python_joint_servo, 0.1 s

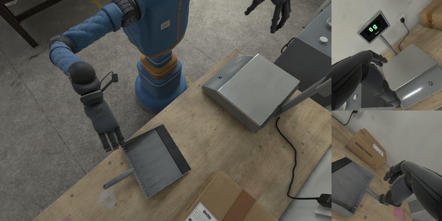R joints -15 93 46 91 -109 62 -169, 537 -636 216, 24 -26 -94, 95 -15 28, 41, tips 17 19 123, 26 76 125, 6 78 124, -15 79 121. L joints 126 8 -76 66 76 -98 56, 597 19 334, 0 0 -100, -100 0 0, 96, tips 17 13 122, 29 -106 123, 6 -107 125, -18 -107 121. Torso joints 289. Camera 765 -600 759, -31 26 -92, 68 73 -2
right.servo_j([-0.267, 1.625, 0.801, 1.586, -1.908, 1.081, -2.944])
right.gripper.move(0.041)
right.move_thumb(0.017, 0.019, 0.123)
right.move_index(0.026, 0.076, 0.125)
right.move_middle(0.006, 0.078, 0.124)
right.move_ring(-0.015, 0.079, 0.121)
left.servo_j([2.198, 0.136, -1.324, 1.143, 1.329, -1.705, 0.973])
left.gripper.move(0.096)
left.move_thumb(0.017, 0.013, 0.122)
left.move_index(0.029, -0.106, 0.123)
left.move_middle(0.006, -0.107, 0.125)
left.move_ring(-0.018, -0.107, 0.121)
torso.move(0.289)

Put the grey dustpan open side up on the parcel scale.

right.servo_j([-0.357, 1.663, 0.723, 1.488, -1.964, 0.864, -2.904])
right.gripper.move(0.046)
right.move_thumb(0.017, 0.015, 0.124)
right.move_index(0.026, 0.078, 0.125)
right.move_middle(0.006, 0.079, 0.125)
right.move_ring(-0.016, 0.079, 0.121)
